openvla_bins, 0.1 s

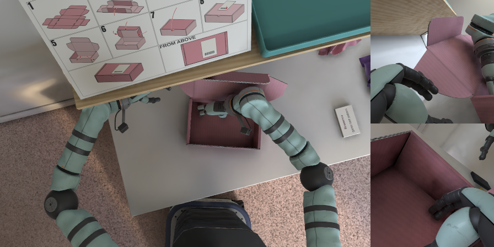R 89 -29 1177, -3 19 98, -99 -15 0, 57, tips 13 4 105, 18 74 105, 3 73 105. L -71 -93 1080, 64 4 76, -59 66 46, 40, tips 12 -13 104, 18 -65 105, 3 -65 105. Base. Camera 1184, 0 -9 -100

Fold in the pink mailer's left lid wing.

128 128 128 128 128 128 180 128 129 128 128 128 128 128 128 128 132 123 136 122 139 123 127 128 128 128 128 128 128 128 128 128 128 128 128
